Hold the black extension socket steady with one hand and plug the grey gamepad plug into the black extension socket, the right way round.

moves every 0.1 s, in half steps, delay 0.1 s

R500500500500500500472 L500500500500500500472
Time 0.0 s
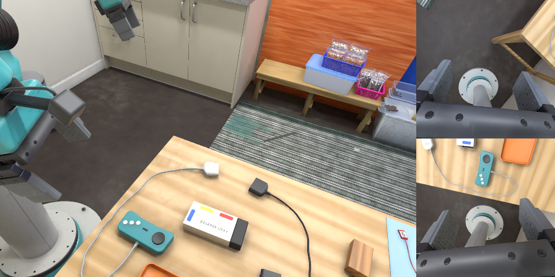C542 R456572312537593507494510401094 L452574436540591496507492401094

R508506506496500501500 L512506489500502500500
R519514518491498502500 L531514472500506500500
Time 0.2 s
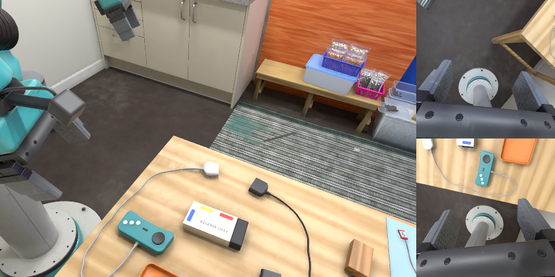C542 R456572312537593506494509401081 L453574435540591496507492401083

R531522529486498502500 L553524455501508499500
R538526533481498503500 L568530444501510499500
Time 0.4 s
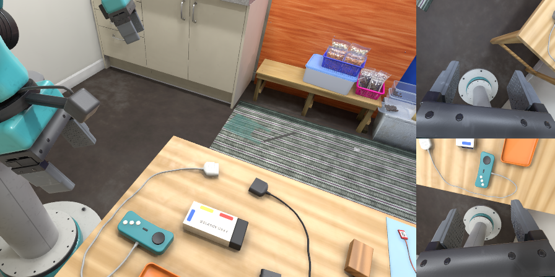C542 R459575315536593501495504400066 L458576431540591495504493400066

R546532539479500500500 L579534435501512499500
R553534544478500496500 L580534434501514499500
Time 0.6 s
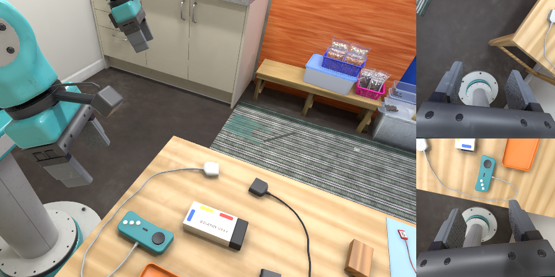C542 R464578319535593494495495400066 L467580424540591494499493400066

R554536545479500495500 L580534431501514499500
R555538547481500490500 L583536431501514499500
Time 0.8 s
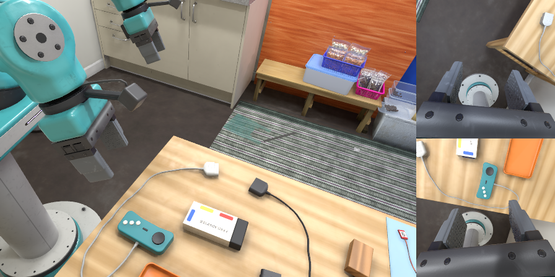C542 R470582324537592486495487401066 L475584416540591492494494400066

R555540547484500485500 L582536429501514499500
R557542548485500484500 L583536431500514497500
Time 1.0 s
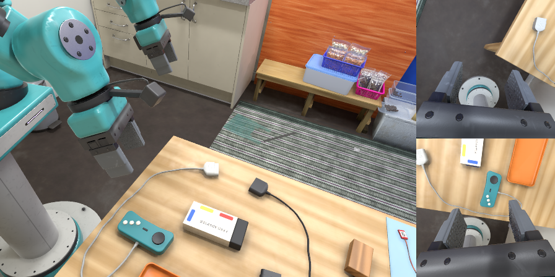C542 R476586329541589480494481402066 L484588409539591491489495401066

R554542548488500481500 L583536431500514497500
R555542550491498478500 L585536430500512497500
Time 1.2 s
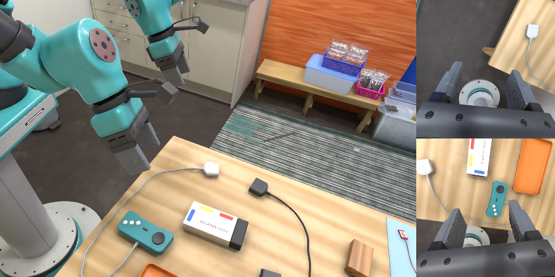C542 R482591335547585476492477403066 L493592401539591489483495401066

R555540547496498477500 L582534432503512497500
R555542547500498476500 L582534432503514497500
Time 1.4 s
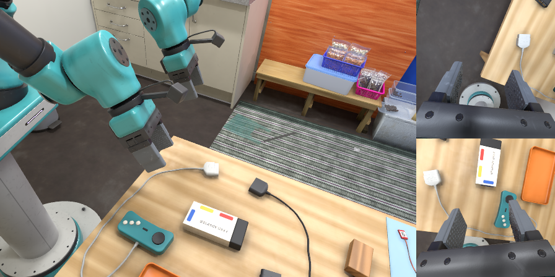C542 R488595340554580474491475404066 L502596394539591488479496402066

R554546548504496475500 L583536431501514499500
R554544548509496474500 L583536431500514497500
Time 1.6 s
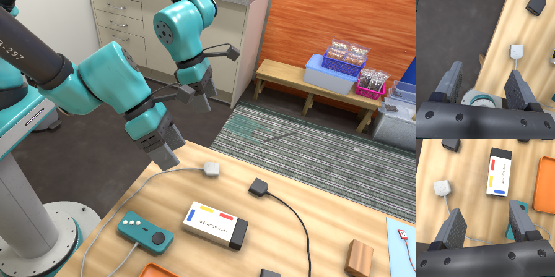C542 R494600346562575476490477403066 L511600386539591487474497404066

R553544547511496474500 L582534432500514497500
R551542545511494474500 L582534432500512497500
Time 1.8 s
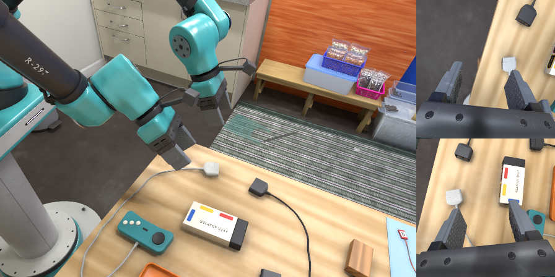C542 R500604351569570479489482402066 L520604379539591485469498405066

R549540542513494475500 L583536431501512499500
R543536536515494478500 L582536432503514497500
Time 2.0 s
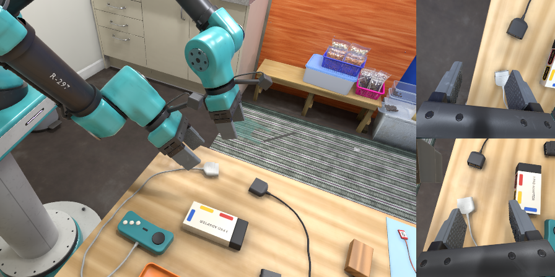C542 R505609356575564484490487401066 L529608372538591484465498406066

R535530530514494482500 L574532439502512496500
R530526527512496484500 L567526446500510497500
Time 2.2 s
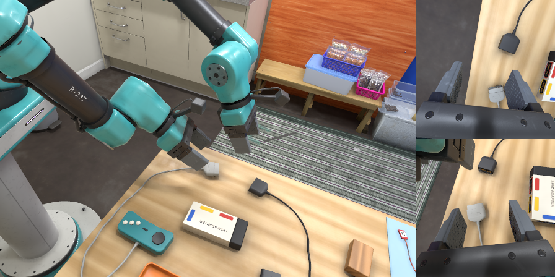C542 R509612360580559488491493401066 L537611365538591483460499408066

R524520521511496488500 L555522456500510497500
R520518517508496491500 L544518466500508497500
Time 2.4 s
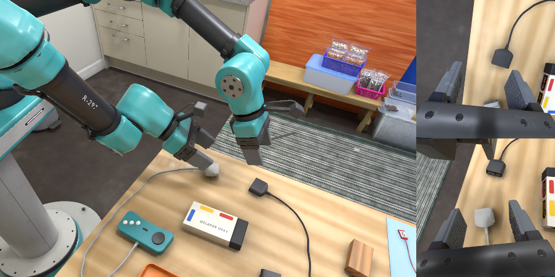C542 R512615362583556492492497400066 L543614360538591482457500410066

R512510511506496492500 L530512476
R504506504 L513504491
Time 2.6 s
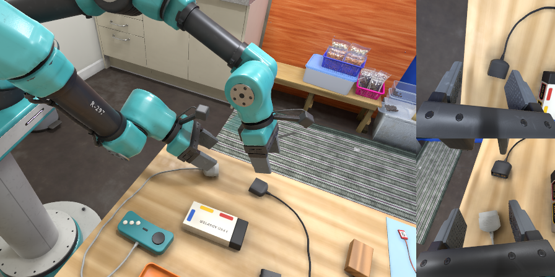C542 R513616364584553494493500400066 L546616357538591481455500411066

hold
L500498503500500500500
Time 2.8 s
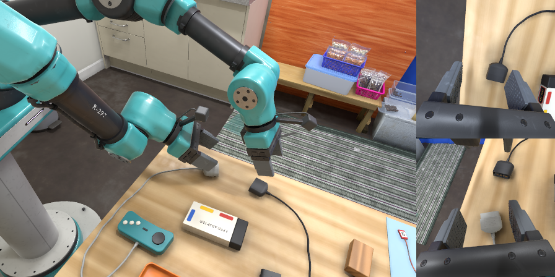C542 R514616364585553495494500400066 L547615357538591481455500411066

hold
L500500500
R501506499 L499510490500502500500
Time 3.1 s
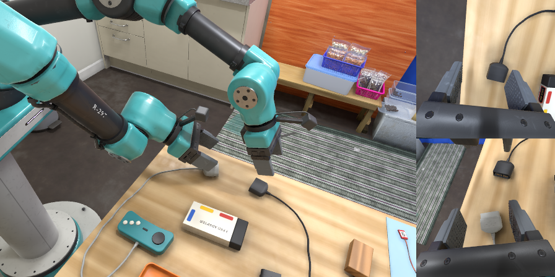C542 R514616364585553495494500400066 L547615357538591481455500411066

R503520497500502500500 L493528474
R504530496 L489542467500502500500
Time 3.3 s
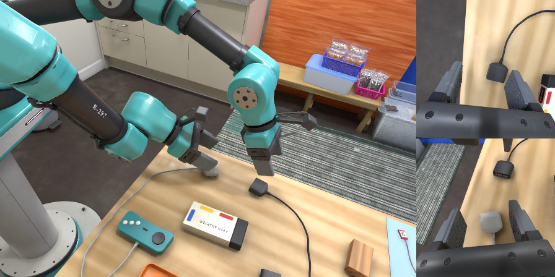C542 R514617363585553494494500400066 L547617355538591481454500411066

R503534497500502500490 L490546468500502500490
R501532499 L493544477500504500500
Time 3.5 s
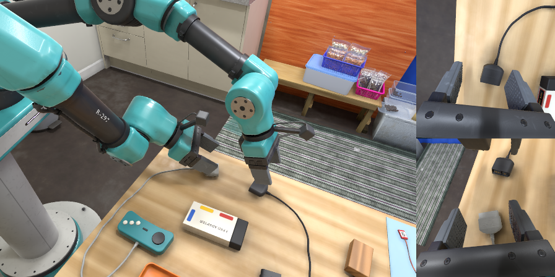C542 R514621363585553494493500400066 L545622352537591481454500411066

R501530499 L494542481
R500524497 L496532490
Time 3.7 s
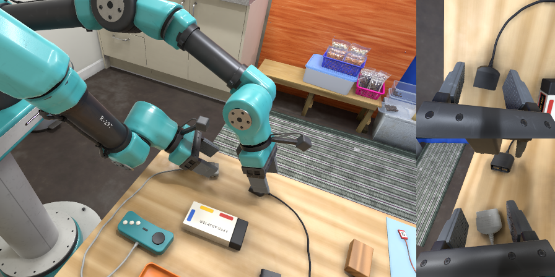C542 R514624363585553493492500400056 L544626349537591480453500412056

R500518497 L499524496500502500500
R500510500 L500512500
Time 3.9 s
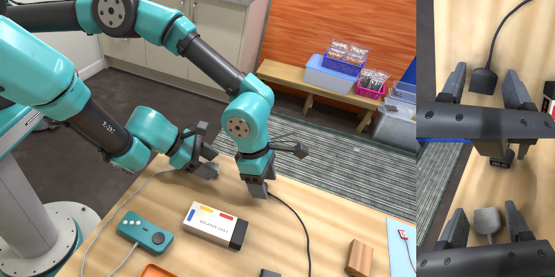C542 R514626363585553493492500400056 L544630348537591480452500412056

hold
hold
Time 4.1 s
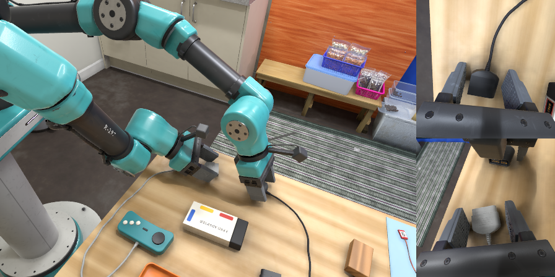C542 R515627363585553493492500400056 L544631348537591480452500412056

R499500501500500500471 L500500500500500500471
hold
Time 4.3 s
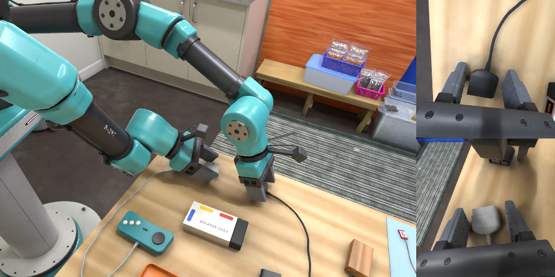C542 R514627363585553493492500400055 L544631348537591480452500412056

hold
hold
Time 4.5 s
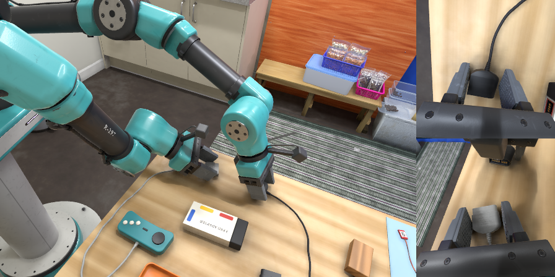C542 R514627363585553493492500400041 L544631348537591480452500412042

hold
hold
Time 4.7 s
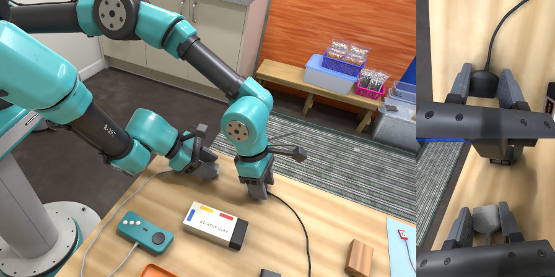C542 R514627363585553493492500400040 L544631348537591480452500412041

R500498500500502500500
R492486497500508500500
R482476495500514500500
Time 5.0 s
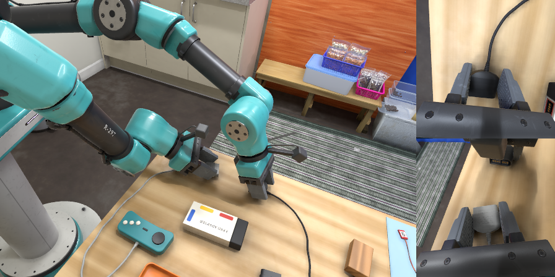C542 R514627363585553492491500400040 L544631348537591480452500412041

R468480491500522500500
R458490486499530501500 L496500501
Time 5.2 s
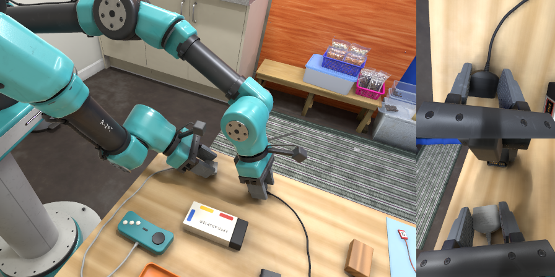C542 R512624362584553487485500401040 L544631348537591480452500412041

R453496486499534501500 L477494510
R450500486499534501500 L458490516
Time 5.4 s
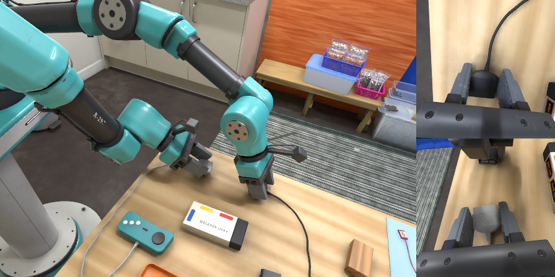C542 R507623360582553478473500404040 L543631349537591480452500412041

R454500488499530499500 L449494518
R462500488499526499500 L448502517
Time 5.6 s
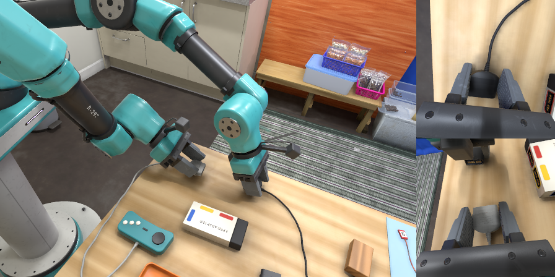C542 R501623359578553468462500407040 L538629351537591480452500412041

R471500491499522501500 L457506515
R478500493499518501500 L471506510500500500510
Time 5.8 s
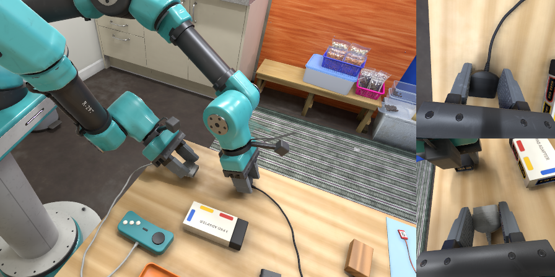C542 R498623358575553461454500411040 L533630352537591480452500412041

R487500498 L487504506500500500504
R500500500 L497502503501502504500
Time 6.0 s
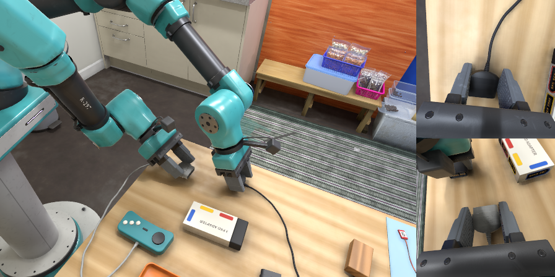C542 R496623357573553457449500414040 L530630353538590480452500412048

R525502507 L501504499508502515500
R546502515 L503504497513502523500
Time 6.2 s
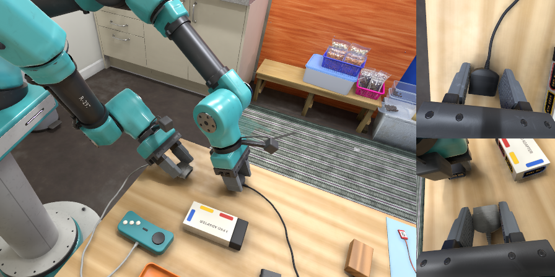C542 R496623357573553457449500414040 L530631354535592480451500413045

R565504522 L503504497516502526500
R571502522 L503504500516502526500
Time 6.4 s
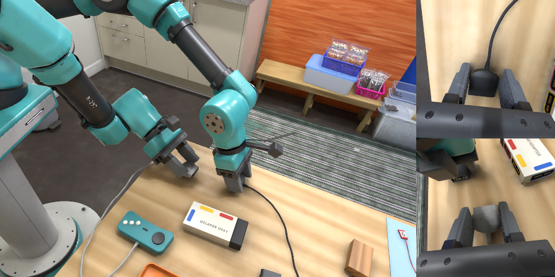C542 R502624359573553456449500414040 L530631353526595485451500413045

R568506517 L501506499516502526500
R558508507 L501506499516502526500
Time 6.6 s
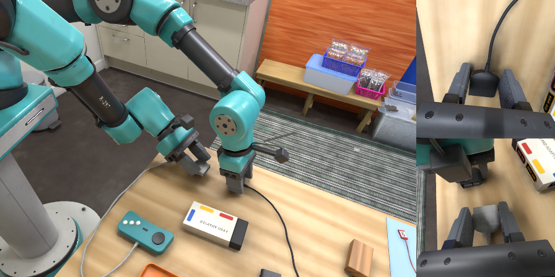C542 R510624362573553456449499414040 L531632353516598491450500413045

R543512497 L503506497516502526500
R529512490 L501504499514502525500
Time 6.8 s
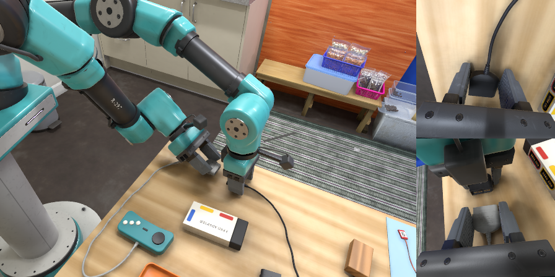C542 R516625362573553456449499414040 L531632353506600496449500414045

R515508492 L499504499511500515500
hold
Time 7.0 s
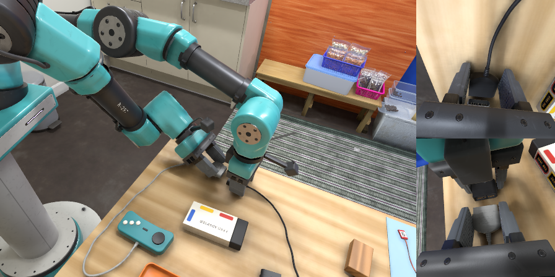C542 R519627361573553456449500414040 L531632353498600501449499414045

hold
L501500501500500500482
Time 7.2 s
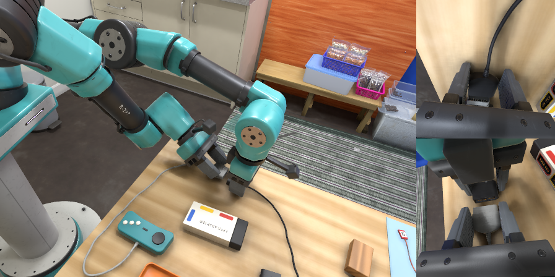C542 R519626361573553457449500414040 L531633353497600502449500414045

hold
hold
